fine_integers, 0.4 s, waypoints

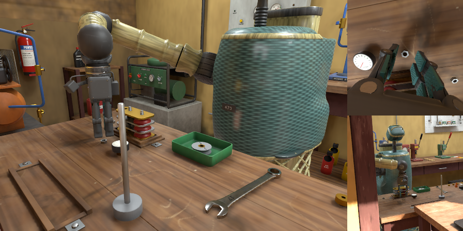R 648 -91 846, 0 0 -100, -34 -94 0, 38. Camera 880 506 1075, -60 -74 -30, -77 63 0
64787,-9052,84588,30916,-5349,61,3846

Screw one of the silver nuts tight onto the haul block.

64931,-9051,82027,31017,-4698,40,3046
